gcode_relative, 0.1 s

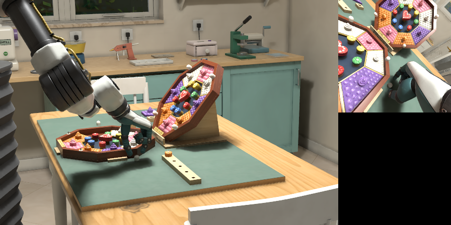R 269 -447 826, 0 0 -100, 70 -72 0, 16, tips 15 25 124, 15 69 126, 6 44 74, -10 40 66, -21 39 60. Base. Camera -1301 -821 1331, 96 17 -24, 17 -99 -2

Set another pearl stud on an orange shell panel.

G91 G1 X-0.1 Y0.2 Z-3.8 A-0.1 B-0.3 C0.0 S10.8
M100 (thumb) 0.1 1.5 0.0
M100 (index) 0.0 -1.5 0.0
